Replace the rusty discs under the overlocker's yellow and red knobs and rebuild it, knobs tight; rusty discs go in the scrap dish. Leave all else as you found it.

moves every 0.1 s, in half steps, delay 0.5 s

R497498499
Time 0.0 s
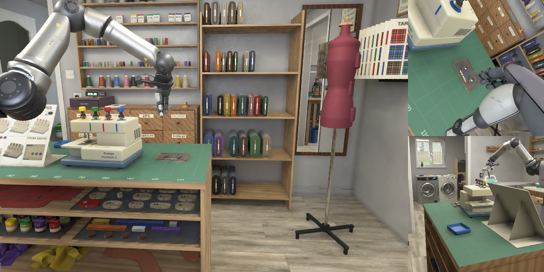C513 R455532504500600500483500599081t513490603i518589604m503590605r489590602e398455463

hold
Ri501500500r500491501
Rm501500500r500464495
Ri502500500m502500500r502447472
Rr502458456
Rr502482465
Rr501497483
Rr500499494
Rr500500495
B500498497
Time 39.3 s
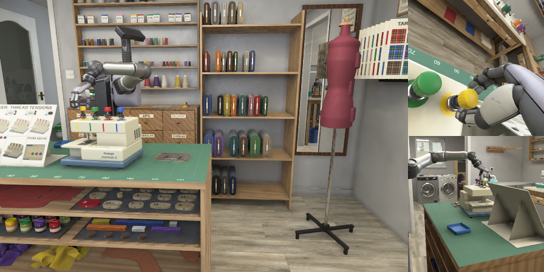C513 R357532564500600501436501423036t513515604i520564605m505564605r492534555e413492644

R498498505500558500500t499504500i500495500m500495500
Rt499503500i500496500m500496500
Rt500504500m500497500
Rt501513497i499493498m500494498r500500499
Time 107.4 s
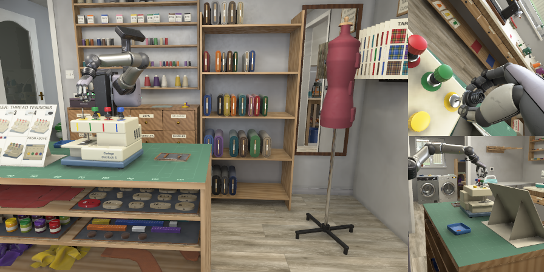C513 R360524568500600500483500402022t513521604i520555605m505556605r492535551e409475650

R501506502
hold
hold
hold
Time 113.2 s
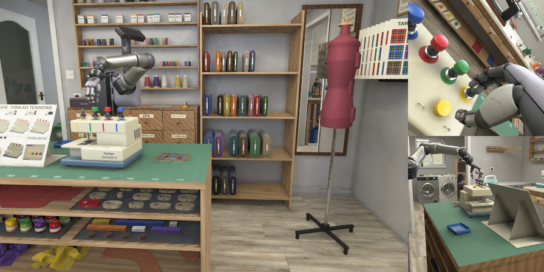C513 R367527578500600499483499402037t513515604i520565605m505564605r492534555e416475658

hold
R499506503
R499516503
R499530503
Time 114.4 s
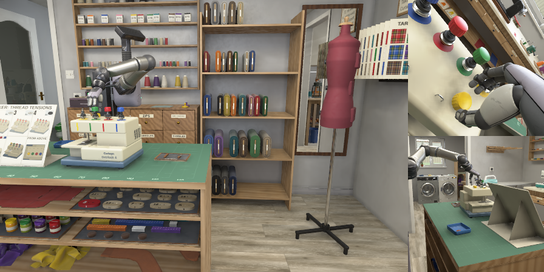C513 R367539579500600500483500402037t513515604i520565605m505564605r492534555e417478656

Rt500504500i499497500m500496500
Rt500505500i499496500m500495500
Ri500496500m500495500
Rt500504500i500496500m500495500
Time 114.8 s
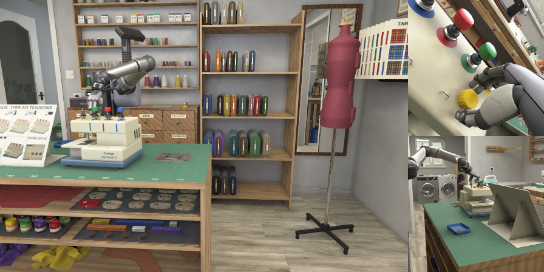C513 R367542579500600500483500402037t513515604i520565605m505564605r492534555e417479655

Rt500503500i500496500
Rt500501500i500500501m500499500
Rt500505499i500498500m500497499r500500498
hold
R499496503t500505499r500500497
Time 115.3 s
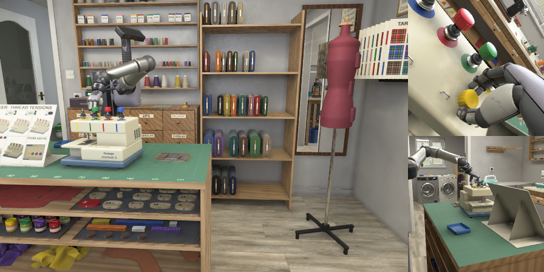C513 R367542579500600500483500402029t513519604i520561605m505560605r492534555e417479655

R499486503m500497499
R499474503r500500498
R501452502i500498499m500496499r500501498
R501432502
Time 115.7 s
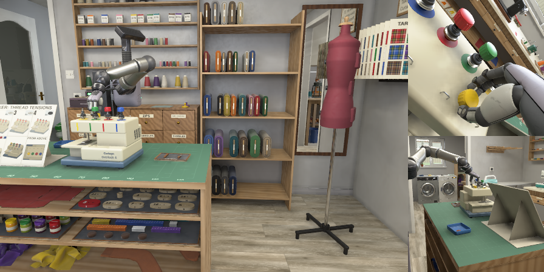C513 R367542579500600500483500402024t513521604i520559605m505557605r492534555e417479655

R499422498
R495424494e491488500
R482440478
R471458461
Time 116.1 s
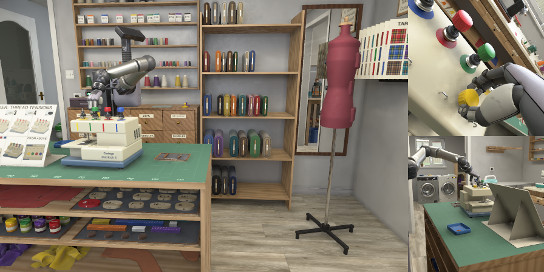C513 R367541579500600500483500401022t513522604i520557605m505557605r492534552e417478656

R460478444
R453490436
R458504441500498500500
R467514454
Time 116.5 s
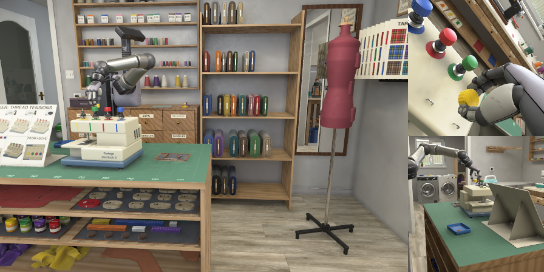C513 R367529578500600500483500401022t513522604i520557604m505556605r492535550e416475658

R482520473e478518471
R492520489e492514484
hold
hold
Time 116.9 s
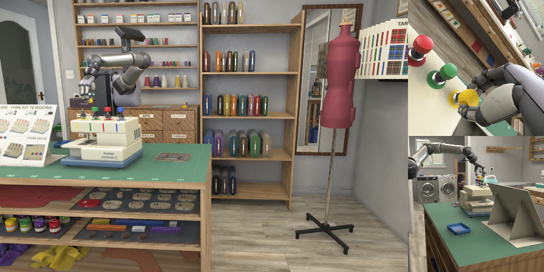C513 R361524570500600500483500402022t513522604i520557604m505556605r492535550e410475651

hold
hold
R500502504
R501506506
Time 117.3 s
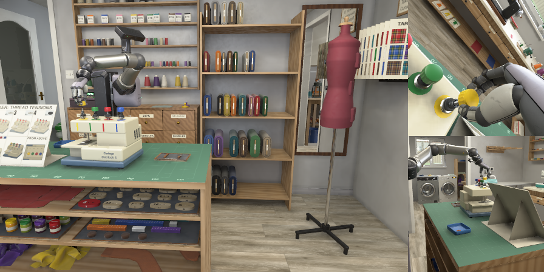C513 R357527564500600500484500401022t513522604i520557604m505556605r492535550e405477645

R503506505
R503504505
R502504504
hold
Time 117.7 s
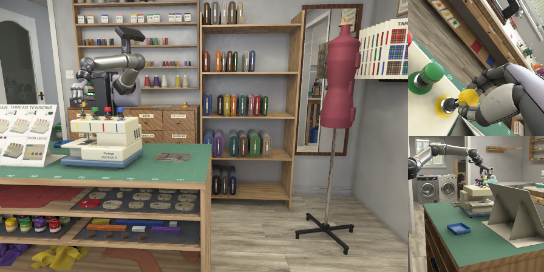C513 R357528564500600500484500401022t513522604i520557604m505556605r492535550e405477645

R498502501
R498502501
R499504503
R501506502
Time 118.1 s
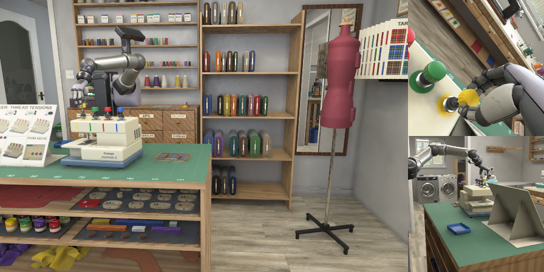C513 R357529564500600500484500401022t513522604i520557604m505556605r492535550e405477645

hold
hold
hold
Ri500500501r500501499
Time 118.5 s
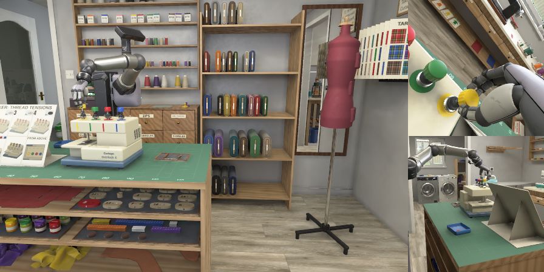C513 R357530564500600500484500401022t513522604i520557604m505556605r492535550e405477645

hold
hold
R500500504t501514496i499493498m500492497
R499502503t502527490i498487496m500486494
R501504502t504535483i498483493m499481491r500500499
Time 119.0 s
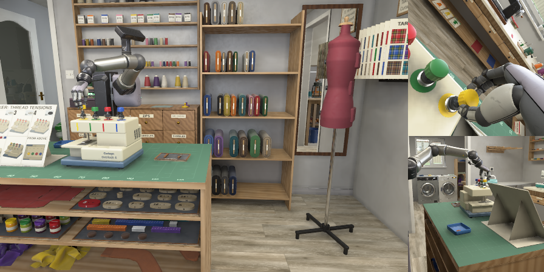C513 R357531564500600500484500401022t513522604i520557604m505556605r492535550e405477645

R501506502t503531486i498485495m499483492r500500498
R501504502t502523491i498489497m500485494
R499502503500504500500t501520493i498491498m501487495r500501498
R499500503500522500500t500518494i499492498m500489496
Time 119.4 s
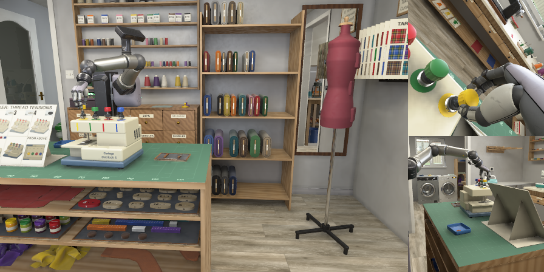C513 R357531564500600500484500401021t513523604i520556605m505556605r492536549e405477645

R499500503500544500500t500515496i499494498m500491497
R501500502500572500500t500514496e545564499
R499500503502594499500t500513496m500492497
R499500503500608500500t500514496m499491497
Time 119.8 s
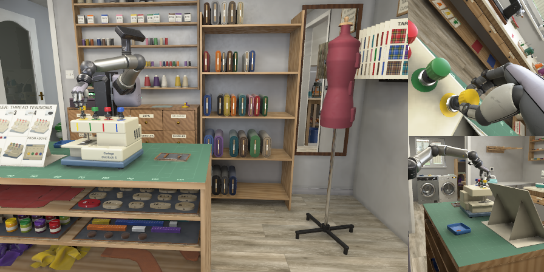C513 R357532564500600500484500401018t514524604i520555605m505555605r492536548e405478645

R499500503500612500500t501517495i499493498m499489496e518602477
R499500503501614502500t502520493i499491498m499487495
R499502503501616502500t502521493
R497500504500616500500
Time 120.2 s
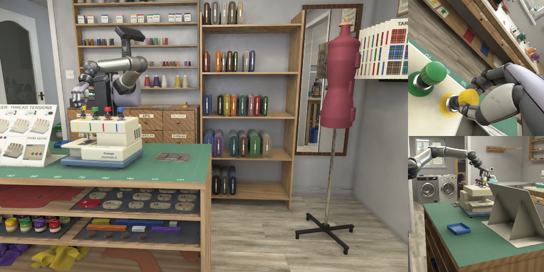C513 R357532564500600500464500407020t513523604i520556605m506556605r492537547e409482645

R498500505498614501500
R498500505500600500500t501519493m500488495
R498500505500580500500t500514496i499494499m500492497
R500500504500550500500t500505499i500498500m500497499
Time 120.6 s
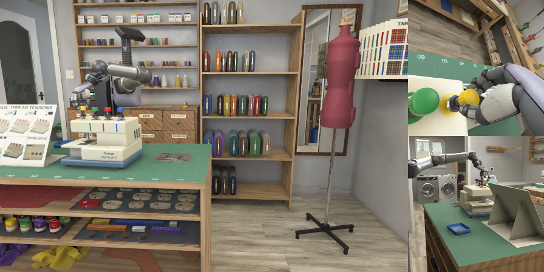C513 R357532564501600501416501446019t513524604i520555605m505556605r492537547e413498642

R500500504t500499500i500501500m500501500
R500500504502496499500t500499500i500503500m500502500e496508497
R502500504501472497500t500498500i500504500m500504500e526510511
R501498502499436498500t500497500i500505500m500505500
